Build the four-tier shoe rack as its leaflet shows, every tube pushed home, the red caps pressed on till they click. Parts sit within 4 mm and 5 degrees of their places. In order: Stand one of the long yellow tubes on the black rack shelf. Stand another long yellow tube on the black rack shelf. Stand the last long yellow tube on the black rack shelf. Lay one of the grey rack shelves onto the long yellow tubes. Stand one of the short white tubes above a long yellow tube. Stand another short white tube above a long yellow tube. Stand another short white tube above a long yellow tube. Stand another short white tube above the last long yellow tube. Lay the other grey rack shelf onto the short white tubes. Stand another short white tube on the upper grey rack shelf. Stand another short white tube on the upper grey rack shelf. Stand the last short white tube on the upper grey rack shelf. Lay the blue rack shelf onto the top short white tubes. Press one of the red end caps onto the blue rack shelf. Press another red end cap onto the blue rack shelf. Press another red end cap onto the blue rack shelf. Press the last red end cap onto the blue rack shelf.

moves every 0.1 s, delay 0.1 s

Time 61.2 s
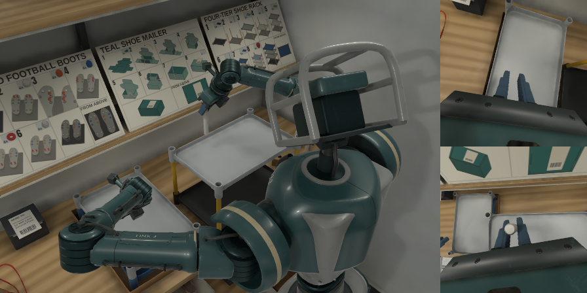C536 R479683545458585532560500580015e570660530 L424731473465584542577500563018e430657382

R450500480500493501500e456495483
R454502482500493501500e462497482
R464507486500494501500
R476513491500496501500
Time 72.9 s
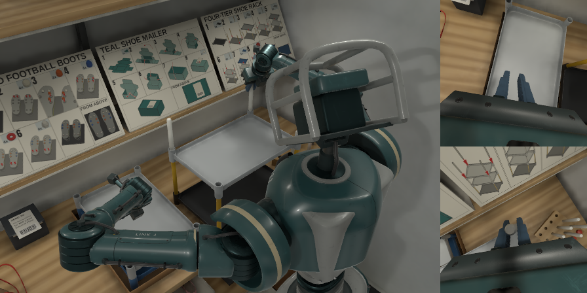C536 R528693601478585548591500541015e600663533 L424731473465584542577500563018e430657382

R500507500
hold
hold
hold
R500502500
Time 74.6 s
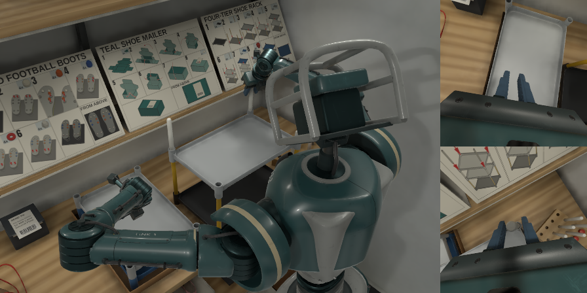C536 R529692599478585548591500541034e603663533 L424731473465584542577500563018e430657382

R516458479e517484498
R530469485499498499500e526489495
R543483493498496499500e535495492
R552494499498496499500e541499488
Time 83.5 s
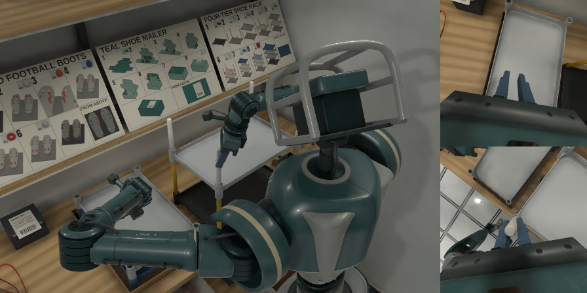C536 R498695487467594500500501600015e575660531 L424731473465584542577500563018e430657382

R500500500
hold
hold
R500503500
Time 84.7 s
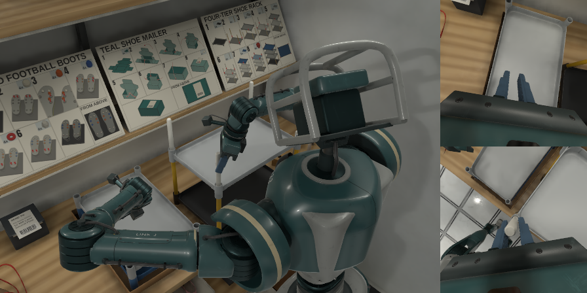C536 R497698487468595500500500600031e575661531 L424731473465584542577500563018e430657382

R501497500
R505484500
R510469500
R515457502e509477501
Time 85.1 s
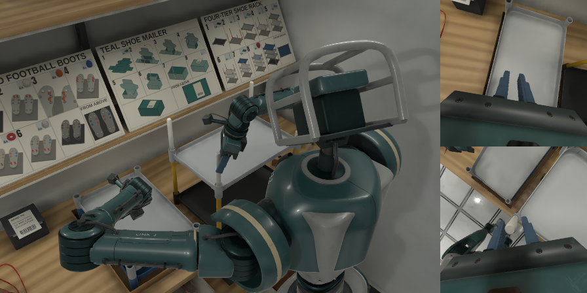C536 R499694487468595500500501600034e576658532 L424731473465584542577500563018e430657382

R519454506499501500500e515475501
R525466520500505501500e529483503
R530483536501509501500
R534494544501512501500
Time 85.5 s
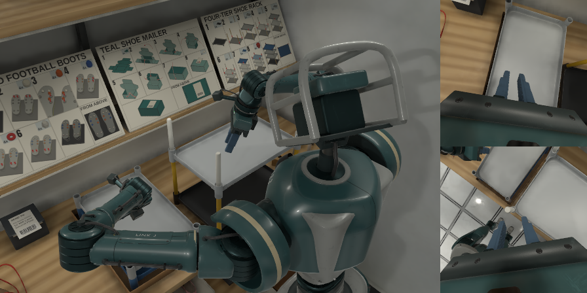C536 R508677493466594502505500600034e588651533 L424731473465584542577500563018e430657382

R534499545500512501500
R534500546501512501500
R534501546501512500500
R534501546501512500500
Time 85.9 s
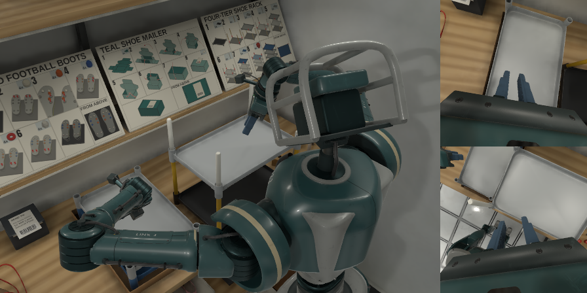C536 R523677513466594508523500597034e609655532 L424731473465584542577500563018e430657382

R534500547501512501500
R534500547501512501500
R534500545501512500500
R534501546501513500500
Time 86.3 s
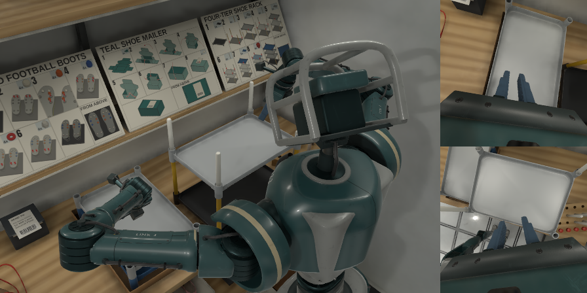C536 R537677533466593515540499592034e626657527 L424731473465584542577500563018e430657382

R534501546502512501500
R534500545502512501500
R535500546501513501500
R534500546501512501500
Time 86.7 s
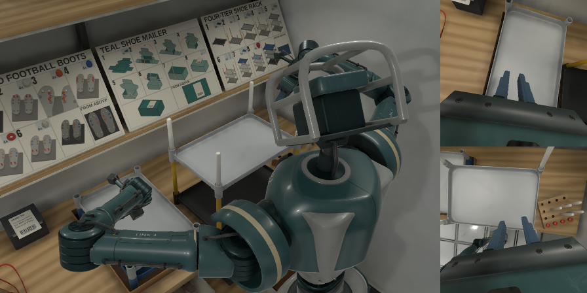C536 R552677553469592523556499583034e635658521 L424731473465584542577500563018e430657382

R534500546501512501500
R534500545501512500500
R535501545502513500500e505498495
R535505544502513501500e505499496
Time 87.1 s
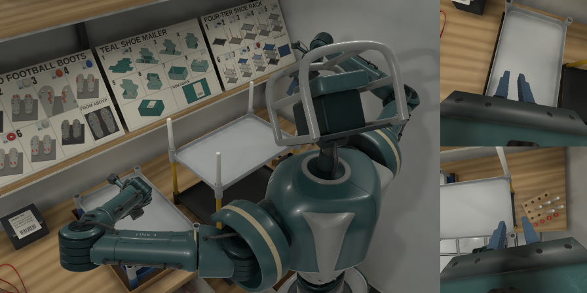C536 R567677573472592529570499571034e639658519 L424731473465584542577500563018e430657382

R535510542502514501500e504501497
R535520537501514501500e505502495
R534529532501514501500
R530538523502512501500
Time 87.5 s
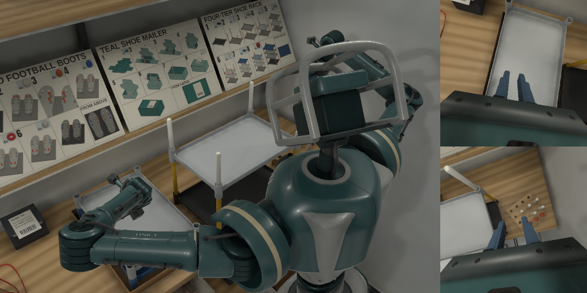C536 R582683590477591535583499556034e641659517 L424731473465584542577500563018e430657382

R525546513502510501500
R520550504501509501500
R517552498501508500500
R515553496501508500500
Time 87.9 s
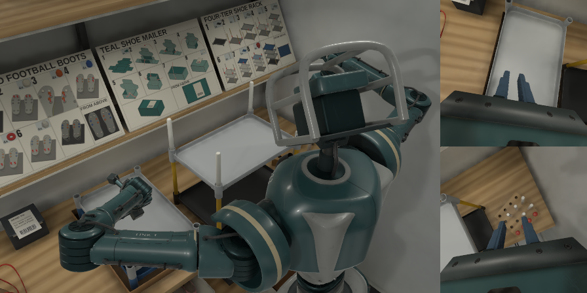C536 R592703595482590540591500542034e647660512 L424731473465584542577500563018e430657382

R514554496501507501500
R511554498501506501500
R508552501501506500500
R503544506500504500500
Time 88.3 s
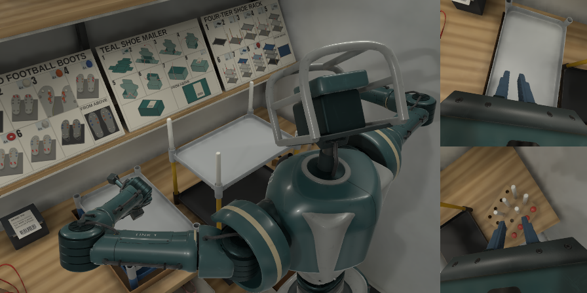C536 R598727594485589543594500533034e648662511 L424731473465584542577500563018e430657382

R499533510
R499518507
hold
hold
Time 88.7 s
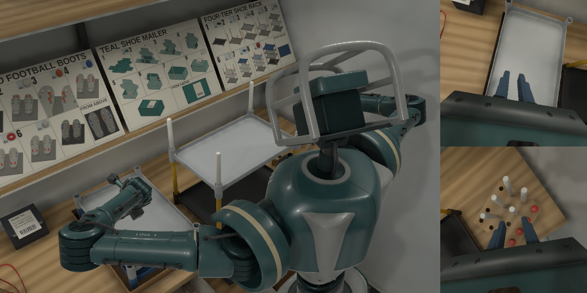C536 R598739597486589543595500531034e645664514 L424731473465584542577500563018e430657382

hold
R498512507
R496525513
R495532516
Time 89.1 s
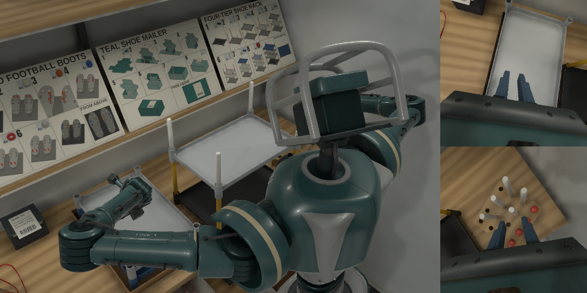C536 R597742599486589543595500531034e641667517 L424731473465584542577500563018e430657382

R495530516e479512513
R496525513
R497518511
R499512505
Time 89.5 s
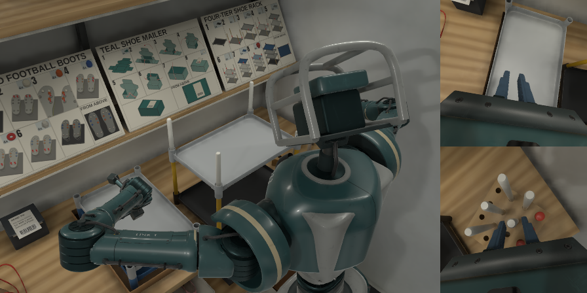C536 R595754605486589543595500531034e633672522 L424731473465584542577500563018e430657382

hold
hold
R500499500500500500466
hold
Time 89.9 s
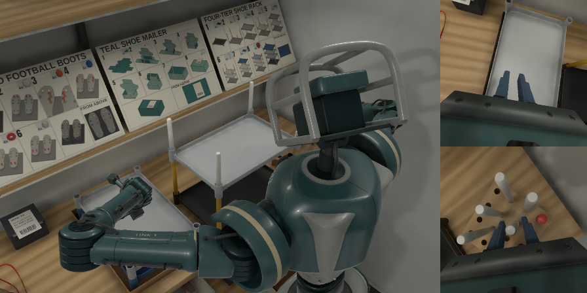C536 R595756606486589543595500531033e632673522 L424731473465584542577500563018e430657382

hold
hold
hold
hold
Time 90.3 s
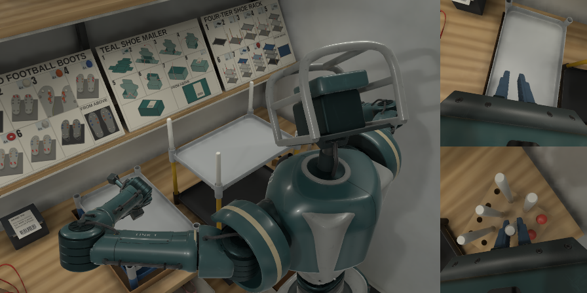C536 R595756606486589543595500531015e632673522 L424731473465584542577500563018e430657382

R500498500 L502501502
R500484500 L509504512
R500468500 L518507524
R500455500 L526510533
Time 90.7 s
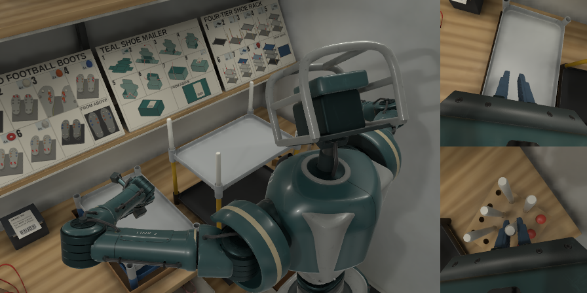C536 R595749606486589543595500531015e635670521 L428733478465584542577500563018e430658388

R500449500 L530512538e508508547
R500446500 L532513540e512507550
R499446500 L533513541
R500446500 L533513541
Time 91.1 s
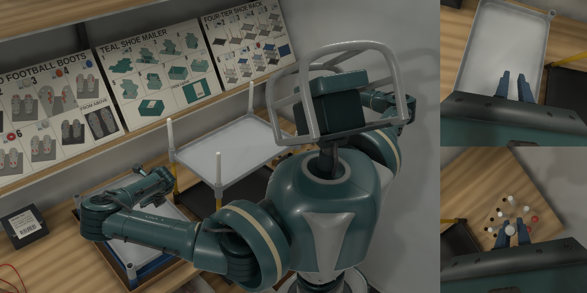C536 R595726606486589543595500531015e640665518 L441738495465584542577500563018e435662408

R500445500 L531511540
R499446498 L527510534e521511536
R496447494 L521508525e518506528
R492450486 L511504513
